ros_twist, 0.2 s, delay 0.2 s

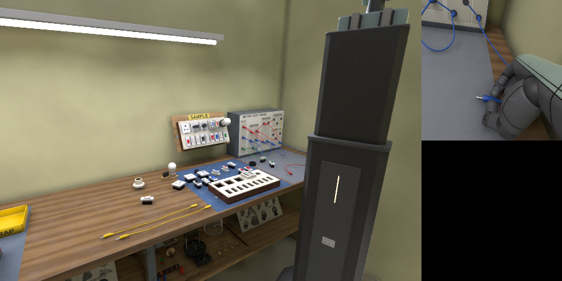R 545 281 -3, -30 26 -92, 67 74 0, 0, tips 23 43 128, 24 70 129, 8 53 84, -13 49 75. Base. Camera -1081 -137 551, 74 62 -26, 64 -77 0

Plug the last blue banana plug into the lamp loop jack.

twist: {linear: {x: -0.001, y: 0.029, z: 0.060}, angular: {x: 0.00, y: 0.00, z: -0.18}}
gripper: {position: 0.000}
thumb: {thumb_x: 0.000, thumb_y: 0.000, thumb_z: 0.000}
index: {index_x: -0.001, index_y: -0.008, index_z: -0.006}
middle: {middle_x: 0.000, middle_y: 0.000, middle_z: -0.013}
ring: {ring_x: 0.000, ring_y: 0.005, ring_z: -0.014}
cmd_vel: {linear: {x: 0.000, y: 0.000}, angular: {z: 0.00}}
